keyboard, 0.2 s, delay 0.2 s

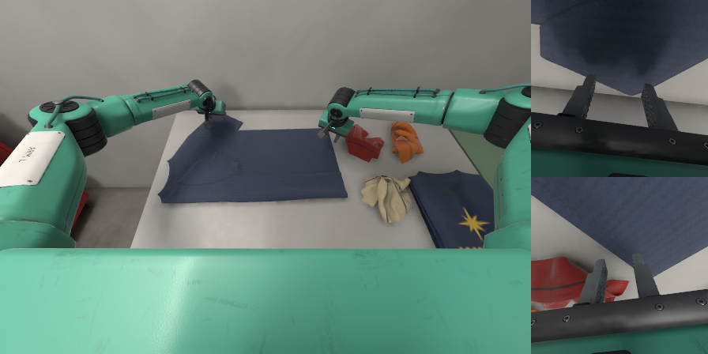R 269 593 558, 15 96 22, -84 1 54, 32. L -217 607 703, 7 88 48, -99 2 11, 58. Base. Head 0 58. Camera 1453, 0 85 53, 100 0 0

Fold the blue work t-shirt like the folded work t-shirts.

R> a3 f2 w14 k1 q5 j1 z5 L> d2 f2 w9 i1 e2 l1 x6
